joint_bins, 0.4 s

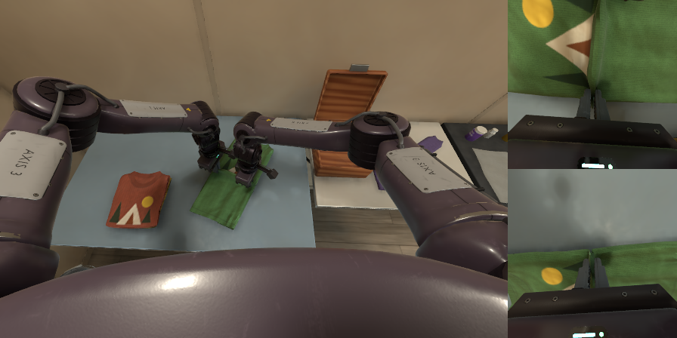R joints 69 8 -100 69 -70 -15 88, 465 -2 832, 0 0 -100, -89 46 -1, 7. L joints 86 15 -128 70 -52 8 32, 531 126 832, 0 1 -100, -89 46 0, 6. Torso joints 823. Base. Camera 125 -2 1518, 50 -2 -86, -5 -100 0

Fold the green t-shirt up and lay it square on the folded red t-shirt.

136 132 136 140 114 131 134 10 140 137 134 144 120 129 130 10 128 128 128 128
